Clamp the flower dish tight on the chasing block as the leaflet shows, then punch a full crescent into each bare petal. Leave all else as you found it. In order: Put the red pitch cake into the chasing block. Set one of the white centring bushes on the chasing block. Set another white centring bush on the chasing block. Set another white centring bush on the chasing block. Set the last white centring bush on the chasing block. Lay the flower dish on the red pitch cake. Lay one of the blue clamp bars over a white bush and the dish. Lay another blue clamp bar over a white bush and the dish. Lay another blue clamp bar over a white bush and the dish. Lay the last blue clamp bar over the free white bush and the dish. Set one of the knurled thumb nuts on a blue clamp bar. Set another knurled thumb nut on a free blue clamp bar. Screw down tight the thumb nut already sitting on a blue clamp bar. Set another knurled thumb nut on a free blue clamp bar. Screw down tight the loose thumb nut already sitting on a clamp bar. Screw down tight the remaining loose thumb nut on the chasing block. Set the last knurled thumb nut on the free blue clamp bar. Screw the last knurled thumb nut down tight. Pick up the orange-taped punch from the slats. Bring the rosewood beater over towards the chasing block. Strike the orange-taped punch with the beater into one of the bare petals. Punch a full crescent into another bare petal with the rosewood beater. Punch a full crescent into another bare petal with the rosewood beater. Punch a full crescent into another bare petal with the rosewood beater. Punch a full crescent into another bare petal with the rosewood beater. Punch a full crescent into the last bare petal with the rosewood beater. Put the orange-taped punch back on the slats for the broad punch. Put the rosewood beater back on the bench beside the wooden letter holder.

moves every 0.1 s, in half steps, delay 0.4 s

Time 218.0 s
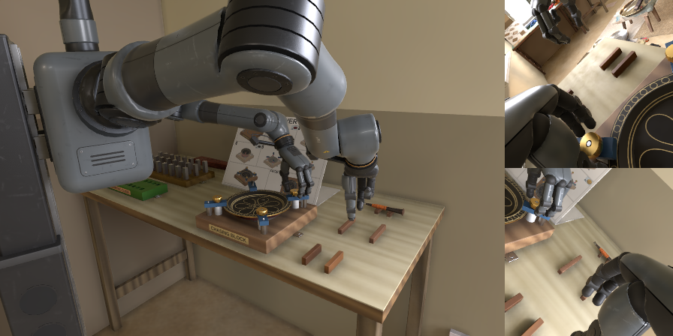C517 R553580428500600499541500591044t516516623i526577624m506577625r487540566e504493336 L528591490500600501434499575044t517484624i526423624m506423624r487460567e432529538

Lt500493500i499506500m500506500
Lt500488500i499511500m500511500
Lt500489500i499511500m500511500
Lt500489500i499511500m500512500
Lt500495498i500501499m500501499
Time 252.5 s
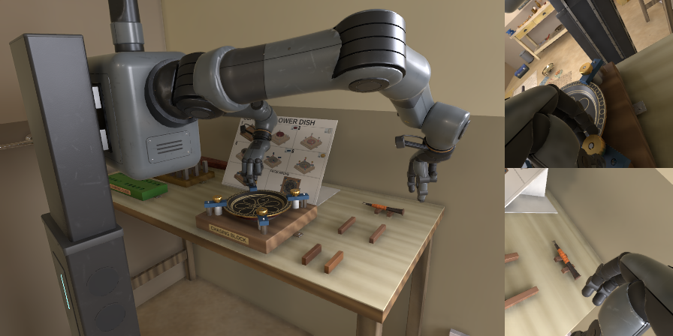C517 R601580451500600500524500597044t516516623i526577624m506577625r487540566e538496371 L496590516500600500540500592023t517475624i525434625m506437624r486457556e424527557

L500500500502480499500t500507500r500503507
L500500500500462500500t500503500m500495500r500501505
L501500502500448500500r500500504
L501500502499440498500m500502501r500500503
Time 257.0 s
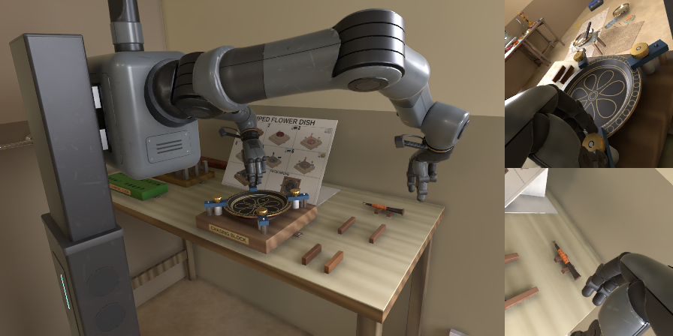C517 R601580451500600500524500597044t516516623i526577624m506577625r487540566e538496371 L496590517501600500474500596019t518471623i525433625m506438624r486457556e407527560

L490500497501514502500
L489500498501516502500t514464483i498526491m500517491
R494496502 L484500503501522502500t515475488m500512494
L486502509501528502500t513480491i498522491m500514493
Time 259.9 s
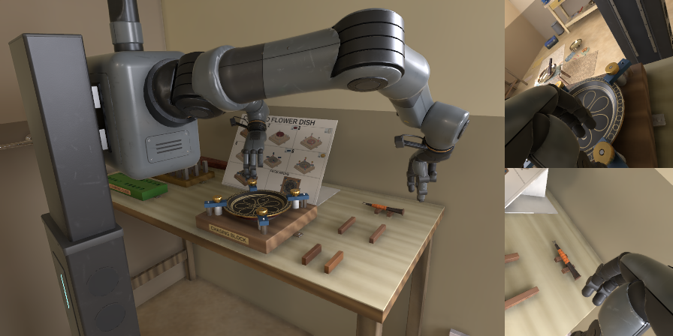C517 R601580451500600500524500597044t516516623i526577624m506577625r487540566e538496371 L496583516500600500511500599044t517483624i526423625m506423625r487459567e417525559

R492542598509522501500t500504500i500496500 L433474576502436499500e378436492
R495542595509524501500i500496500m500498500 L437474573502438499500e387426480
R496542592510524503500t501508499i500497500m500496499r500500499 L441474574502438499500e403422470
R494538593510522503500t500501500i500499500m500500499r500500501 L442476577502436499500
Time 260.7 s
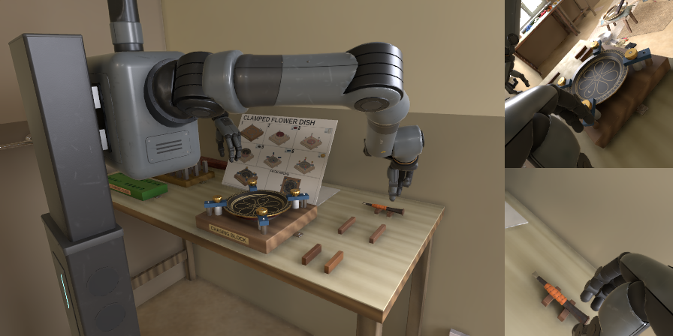C517 R599594484497599509550493587025t517527623i525569624m506567624r487540566e547506389 L473574543501600504437498578061t516492624i527414625m506414625r487459567e377505557

Rt500498500 L468490602503442501500
L474492602502444499500
L479494605504446499500
L483496608504448499500
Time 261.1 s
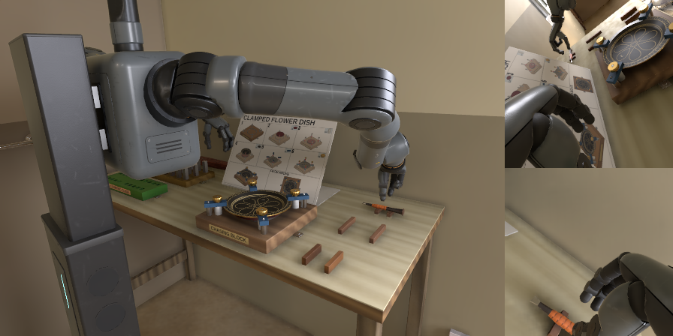C517 R598599495497599513557491582026t517526624i525568625m506568625r487540567e548515396 L463570563500600505408498540061t516492624i527414625m506414625r487459567e364491548

L487496608504450499500
L491498607504450499500
L495500606502452499500
L495502606503452501500
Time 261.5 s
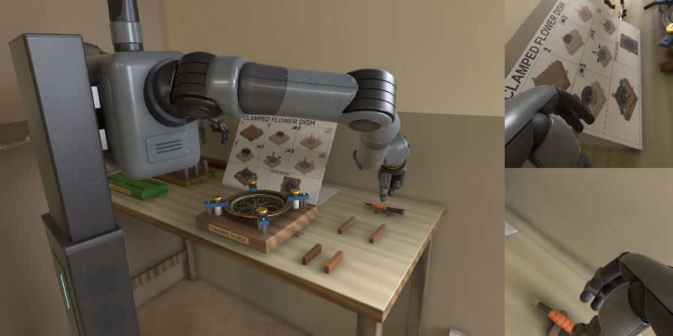C517 R598599495498599513557490582027t517525624i525568625m506569625r487540567e547516396 L457568586498600506400498499061t516492624i527414625m506414625r487459567e362487545

L495504606504448501500
L494508604504446499500
L497518594504448499500
L497534584504452501500e540544524
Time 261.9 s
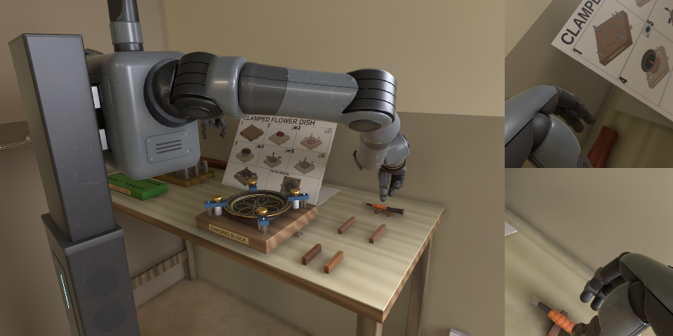C517 R598599494498599514557490582027t517525624i525568625m506569625r487540567e547516396 L455568609496600505407499463061t516492624i527414625m506414625r487459567e364492549

L498560566504470501500e540548522
L501582551
L501602527
L501604510
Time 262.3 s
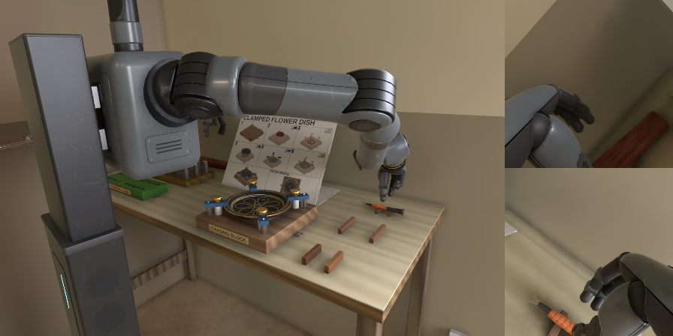C517 R598599495498599514557490582027t517525624i525568625m506569625r487540567e547516396 L454571630495600505428500430061t516492624i527414625m506414625r487459567e370502554

L502592499
L501568497
L501536497
L501512497
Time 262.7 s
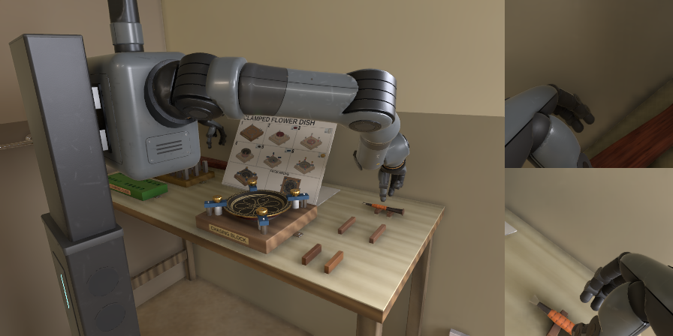C517 R598599495498599513557490582027t517525624i525568625m506569625r487540567e547516396 L453588640494600505435500424061t516492624i527414625m506414625r487459567e378513558

hold
hold
hold
hold
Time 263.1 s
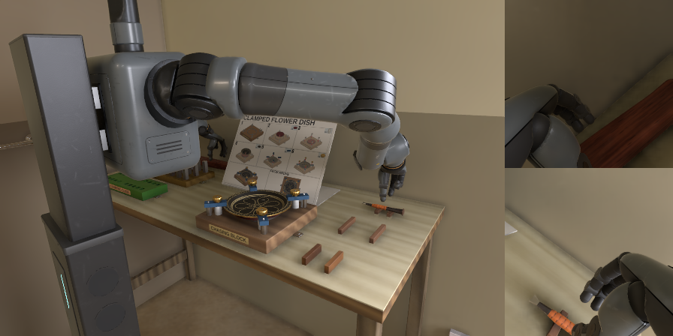C517 R598599495498599513557490582027t517525624i525568625m506569625r487540567e548516396 L454600640494600506435501424061t516492624i527414625m506414625r487459567e381521558

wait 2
R500516500t500503500i500499500m500498500 L504516499
R500532500t501510498i500496499m500495498r500500498 L506532498
R500538500t500503499i500499500m500498499r500500499 L506536498
R500532500t500509497i500495499m500495498r500500498 L503530501
R499528498t499496501i500500501m500501501r500500501 L500528500
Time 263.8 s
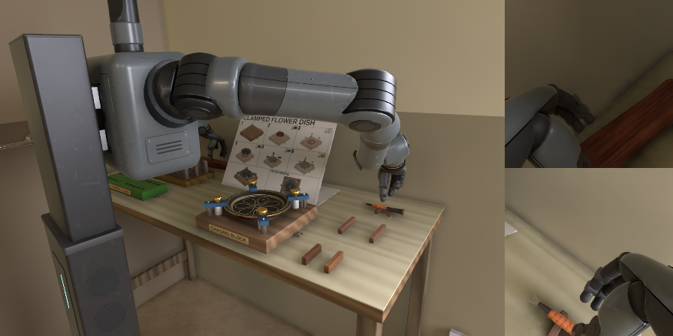C517 R598599495498599514557490582027t517525624i525568625m506569625r487540567e547516396 L454600640494600506435501424061t516492624i527414625m506414625r487459567e381521558

R499526498t500501500i500499500m500499500r500500501 L497526499501500502500
R500514500t500495502i500502501m500502501 L499516498
R500506500t500497501i500501500
hold
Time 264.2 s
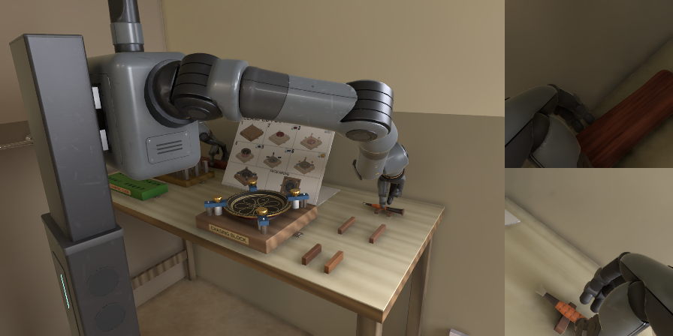C517 R598606495497599514557490582015t517533622i525565624m506564623r487540565e547520398 L455608640494600506435501424061t516492624i527414625m506414625r487459567e384526558

R499500498t500502500i500497500m500498500 Lt500497500i500503500m500503500
Rt500505500i500495500m500496500 Lt500492500i499508500m500509500
Ri500499500m500496500 Lt500488500i499512500m500512500
Rt500504500i500500499m500496500 Lt500489500i500499500m500499500
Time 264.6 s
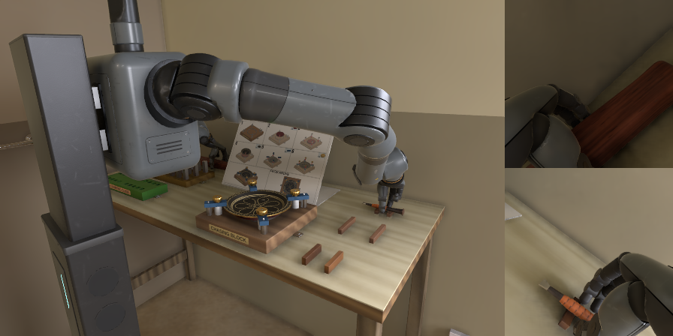C517 R598609495498599514557490582021t517529624i525566625m506565624r487540567e547523399 L454611640493600506435500424061t516492624i527414625m506414625r487459567e385528557

Rt500504500m500496500 Lt501494499i500502500m500503499
Rt500504500m500496500 Lt502478496i499510499m500511497r500500498
Rt500501500m500501500 Lt503465490i498521496m500522494r500500497
Rt501514495i499492498m500494497r500500499 Lt504460487i498523495m500523493
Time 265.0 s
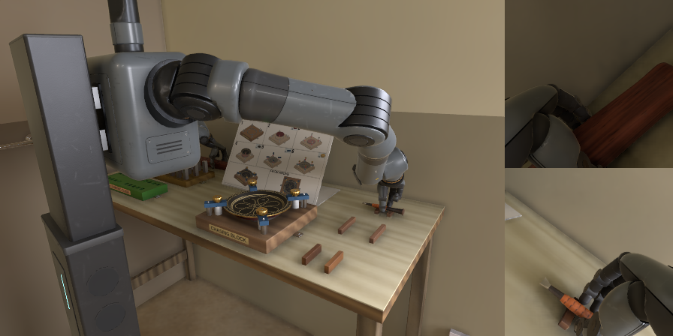C517 R598609495498599514557490582015t517532624i525565625m506562624r487540567e547523399 L455611640494600506435500424050t516487624i526421625m506420625r487459567e385528557

Rt503528487i499485496m500487493r500500497 Lt504458486i498524495m500524493r500500497
Rt505537479i498480492m500480489 Lr500500497
Rt505535481i498481493r500500497
Rm500479489r500500497 Lr500500497
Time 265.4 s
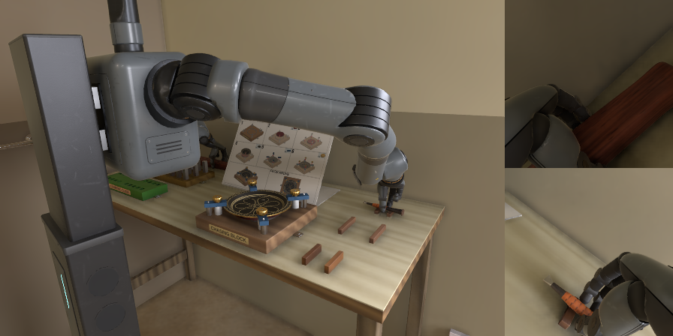C517 R598609495498599514557490582012t517535624i525566624m506560625r487540567e547523399 L454611640494600506435500424048t517484624i526421625m506419625r487459565e385528557

Rr500500497
Rr500500497
Rr500500497 Lr500499497
R500496500 L499496496
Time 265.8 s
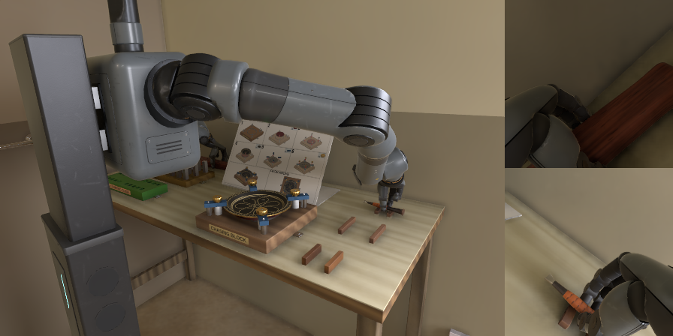C517 R598609495498599514557490582006t517539622i525563624m506560624r487540563e547523399 L454611640493600506435500424047t516484624i526421625m506419625r487459561e385528557

R500476500r500501498e504478499 L487478486
R500452500 L471456472
R499430498 L458434460t506458486r500499499
R497422497r500501499 L451422450
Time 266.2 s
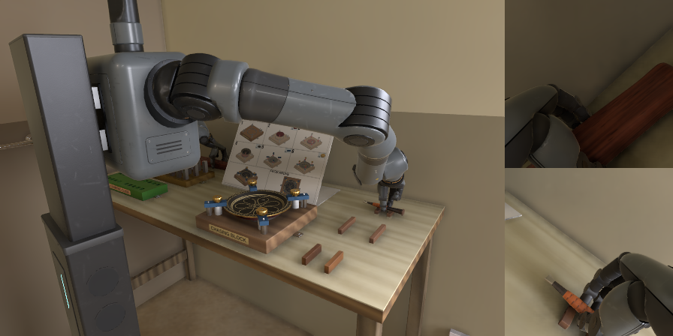C517 R598609495498599514557490582006t517539622i525563624m506560624r487540559e547523399 L454611640493600506435500424047t516484624i526421625m506419625r487459558e385528557

R499428498501500502500 L450416448
R499450498 L450418448
R500474500 L451422450
L453424451
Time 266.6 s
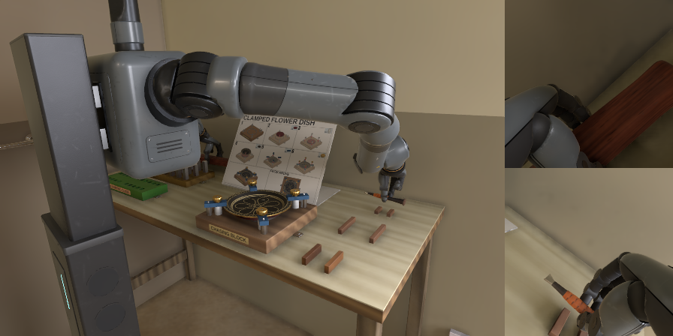C517 R598598495498599514557490582006t517538622i525563624m506560624r487541558e547516397 L448601633494600506435501424047t516484624i526421625m506420625r487458557e376520556

L460434457
L470450468
L483472483
hold
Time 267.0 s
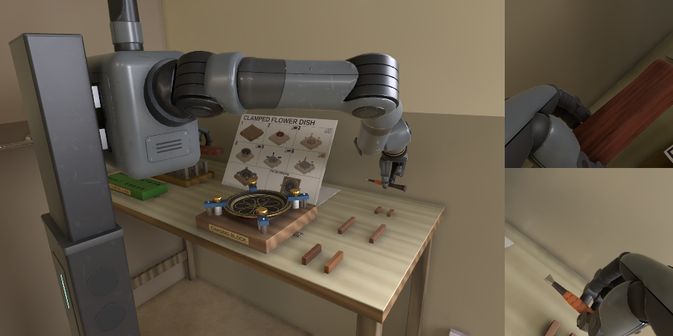C517 R598589495497599514557491582006t517538622i525563624m506560624r487542557e548510394 L437585622494600506435501424047t516484624i526421625m506420625r486457556e363500549

L498498501
hold
B499500501
B492500505
